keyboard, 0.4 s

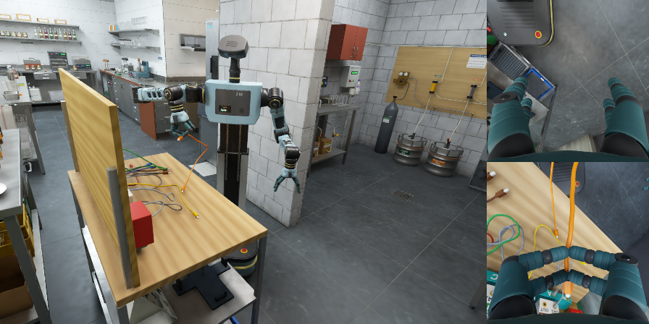R -271 415 1252, 21 98 -5, 96 -22 -20, 0, tips 19 -6 109, 19 8 110, -19 7 108, -19 -7 109. L 285 705 1315, 0 100 0, 100 0 -6, 112, tips 19 66 131, 19 -66 131, -19 -66 131, -19 66 131. Base. Camera 1540, 2 39 92, 100 -5 0

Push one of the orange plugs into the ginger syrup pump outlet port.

R> a62 f25 w30 i2 e10 j7 index 0 -1 -1
